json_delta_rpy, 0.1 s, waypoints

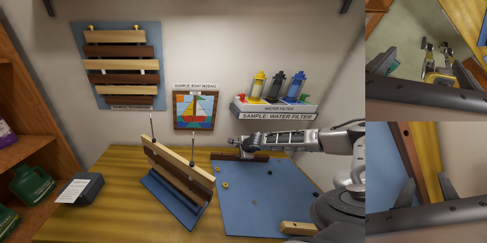R 416 -607 87, 51 -34 -79, 63 -47 61, 46. L 330 219 446, 0 0 -100, 0 -100 0, 110. Base. Head -32 29. Camera 117 -49 579, 74 -47 -48, -53 -85 0

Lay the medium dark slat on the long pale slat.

{"right": {"position": {"x": 0.3, "y": -0.2, "z": -14.1}, "rotation": {"roll": 0.5, "pitch": 0.9, "yaw": -0.1}}, "left": {"position": {"x": -0.2, "y": 1.3, "z": -0.2}}, "head": {"pan": -0.3, "tilt": 0.5}}
